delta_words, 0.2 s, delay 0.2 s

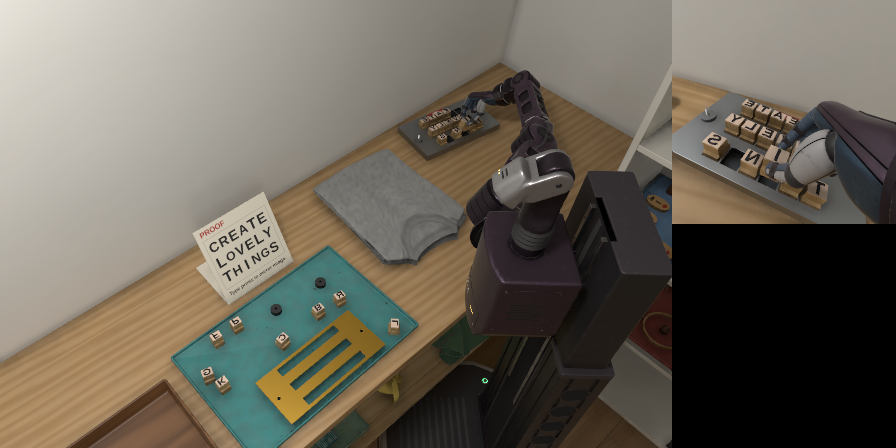R 395 1174 1405, -40 88 -25, -54 -1 84, 7, tips 13 25 105, 13 51 105, 6 37 55, -9 35 48, -18 35 44. Base. Camera 1246, 0 76 65, 100 -1 0

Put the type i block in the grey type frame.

R down 24 tipaway 0 close 7t501508498i502493498m500500500r500500500l500500500 B500500500
